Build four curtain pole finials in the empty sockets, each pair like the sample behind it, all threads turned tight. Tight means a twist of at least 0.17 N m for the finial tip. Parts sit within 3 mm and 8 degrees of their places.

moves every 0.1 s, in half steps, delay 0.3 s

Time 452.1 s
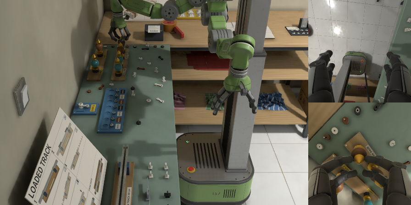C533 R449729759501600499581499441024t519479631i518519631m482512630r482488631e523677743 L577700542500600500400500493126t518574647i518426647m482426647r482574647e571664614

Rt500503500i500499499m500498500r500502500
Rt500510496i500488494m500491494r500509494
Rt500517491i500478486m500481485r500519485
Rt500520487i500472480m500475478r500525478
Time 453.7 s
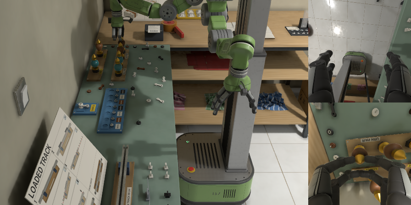C533 R447729763500600499474499403018t518484631i518518631m482505629r482495629e521678745 L577701542500600500400500493126t518574647i518426647m482426647r482574647e571664614

R510500510500584500500
R512500508500584502500i500469477
R512500506500584502500
R514500504500584500500
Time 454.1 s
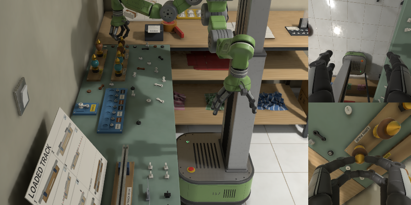C533 R448729766500600499426499433018t518484631i518518631m482505629r482495629e522679746 L577701542500600500400500493126t518574647i518426647m482426647r482574647e571664614

R514500504500582500500
R514500502500582500500
R514500500500584500500
R512500498500578500500
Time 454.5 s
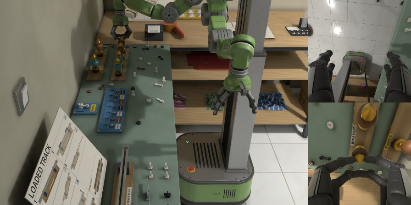C533 R451729767499600500400499494017t518484631i518518631m482505629r482495629e524681746 L577700542500600500400500493126t518574647i518426647m482426647r482574647e571664614

R508500500500550500500
R504500502500520500500
R502500502
hold
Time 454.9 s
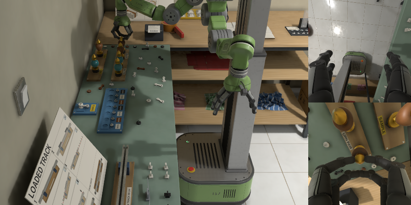C533 R453729766499600500410499543017t518484631i518518631m482505629r482495629e526683745 L577701542500600500400500493126t518574647i518426647m482426647r482574647e571664614

Rt501515491i499475484m500480486r500520486
R502500502500502500500t500505497i500490496m500492496r500508496
Rt500499500i500500501m500499500r500501500
Rt500498500i500501500m500501500r500499500
Rt500498500i500502500m500502499r500499499
Rt500498500i500503500m500502499r500498499
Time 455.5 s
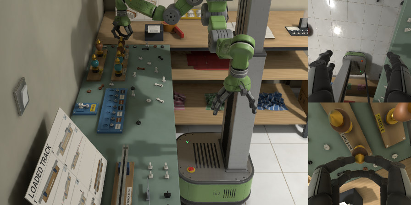C533 R453729766499600500410499544018t518484631i518517631m482505629r482495630e526683745 L577701542500600500400500493126t518574647i518426647m482426647r482574647e571664614

Rt500495500i500506500m500507500r500493500
Rt500490499i500511499m500516500r500484500
Rt500491500i500508499m500516501r500484501
Rt500497500i500504499
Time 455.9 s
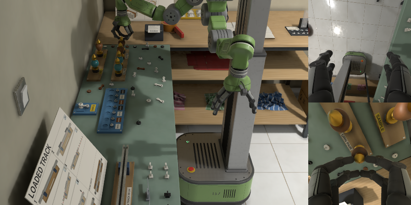C533 R453729766499600500411499545023t518481631i518520632m482508629r482492630e526683745 L577700542500600500400500493126t518574647i518426647m482426647r482574647e571664614

Ri500499500m500506501
Rt501503500i500497500
hold
Rr500499500
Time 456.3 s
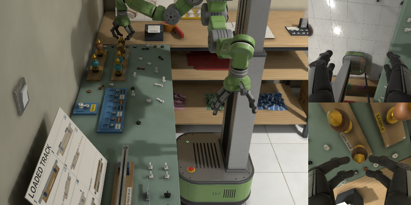C533 R453729766499600500411499545039t518473631i518528631m482523630r482477630e526683745 L577700542500600500400500493126t518574647i518426647m482426647r482574647e571664614

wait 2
R502484500t500495500i500505500m500506500r500494500
R506468500t500490503i500511505m500511505r500489505
R518450502t500488507i500512508m500513508r500488508
R536442502m500509507
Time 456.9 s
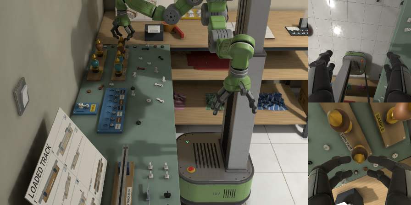C533 R453729766499600500411499545034t519475631i518525631m482525631r482475630e526683745 L577700542500600500400500493126t518574647i518426647m482426647r482574647e571664614

R560444501
R580452501i500501501
R592458501
R596460501
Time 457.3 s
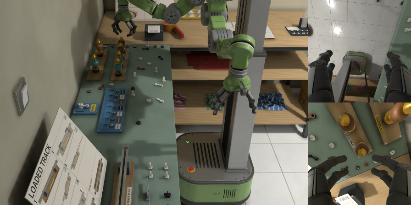C533 R458719766499600500411499545059t519463637i518537638m482538638r482463638e530682745 L577700542500600500400500493126t518574647i518426647m482426647r482574647e571664614

R590464503
R580468503t500499501
R562476503
R544484500
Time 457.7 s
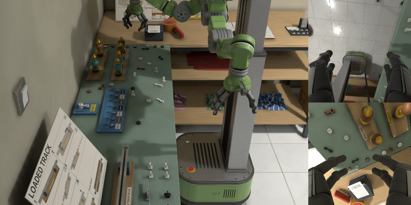C533 R477710766498600500411498545059t519462638i518538639m482538638r482462638e547676741 L577700542500600500400500493126t518574647i518426647m482426647r482574647e571664614

R522492502
R508498502
hold
hold
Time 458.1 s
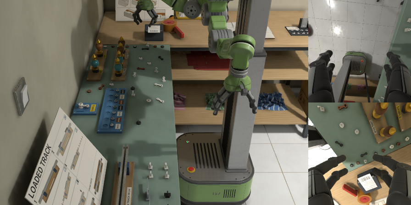C533 R488705766499600500411499545060t519461639i518538639m482538638r482462638e555671739 L577701542500600500400500493126t518574647i518426647m482426647r482574647e571664614

hold
hold
hold
hold
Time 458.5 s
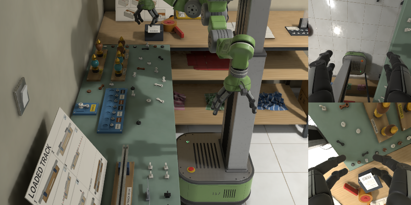C533 R488705766499600500411499545060t519462639i518538639m482538638r482462638e555671739 L577700542500600500400500493126t518574647i518426647m482426647r482574647e571664614

hold
hold
hold
hold
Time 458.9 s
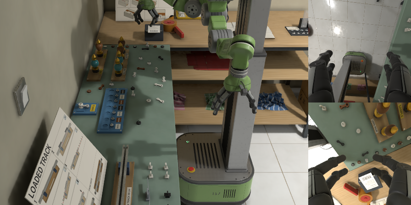C533 R488705766499600500411499545060t519462639i518538639m482538638r482462638e555671739 L577700542500600500400500493126t518574647i518426647m482426647r482574647e571664614

hold
hold
hold
hold
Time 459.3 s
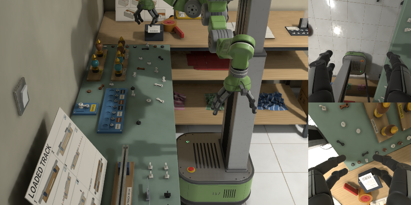C533 R488705766499600500411499545060t519462639i518538639m482538638r482462638e555671739 L577700542500600500400500493126t518574647i518426647m482426647r482574647e571664614

done
